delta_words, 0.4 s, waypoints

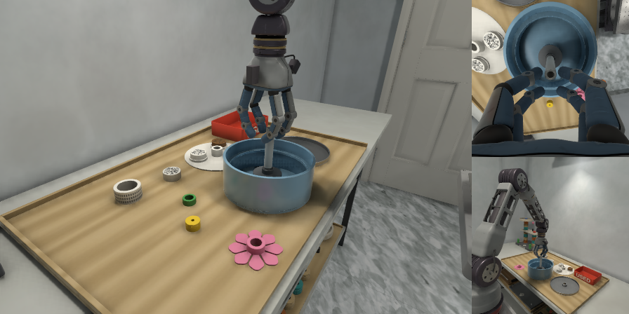R 62 206 541, 0 100 0, 70 0 -72, 24, tips 19 -19 146, 18 20 146, -18 18 146, -18 -18 146. Base. Camera 362, 1 44 90, 100 -1 0

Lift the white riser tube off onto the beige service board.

R left 4 away 14 cw 48 close 1t500501500i500500500m500501501r500499500 B500500500
